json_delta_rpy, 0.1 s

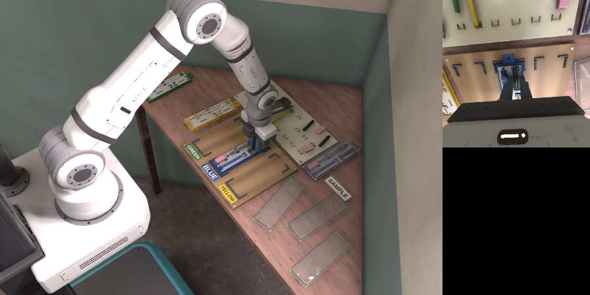R 559 -45 35, -1 0 -100, -4 -100 0, 14. Base. Camera -39 -668 1151, 36 49 -80, 80 -60 0

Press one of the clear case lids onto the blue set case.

{"arm": {"position": {"x": -0.5, "y": -0.8, "z": 5.4}}}
